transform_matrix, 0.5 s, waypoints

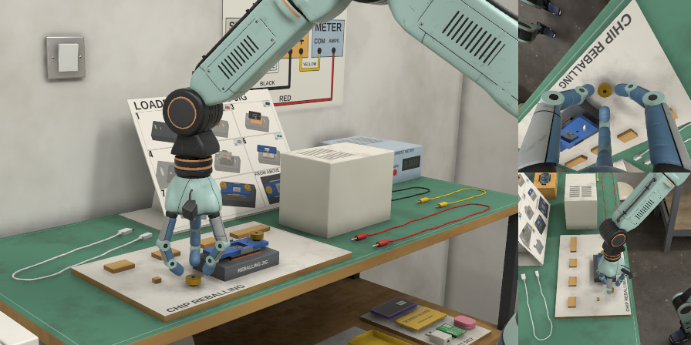R 555 43 49, 0 -1 -100, 100 -1 0, 36, tips 0 -26 147, 23 13 147, -23 13 146. Camera -38 959 445, 45 -87 -22, -88 -47 2
matrix: 0.007 1.000 0.000 0.555 1.000 -0.007 -0.005 0.043 -0.005 0.000 -1.000 0.049; gripper: 0.036; thumb: 0.000 -0.026 0.147; index: 0.023 0.013 0.147; middle: -0.023 0.013 0.146

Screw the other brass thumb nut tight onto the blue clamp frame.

matrix: 0.000 1.000 -0.001 0.556 1.000 0.000 0.004 0.044 0.004 -0.001 -1.000 0.029
